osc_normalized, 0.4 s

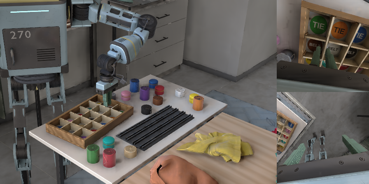R 385 -197 371, 0 0 -100, 0 -100 0, 110. L 329 322 64, 2 1 -100, 66 -75 1, 16. Base. Camera 2035 0 1025, -86 24 -46, 25 97 3

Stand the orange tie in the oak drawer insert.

[0.000, 0.000, 0.000, 0.000, 0.000, 0.000, -1.00, 0.038, 0.528, 0.093, 0.125, -0.132, 0.001, -0.22, 0.000, 0.000, 0.000]
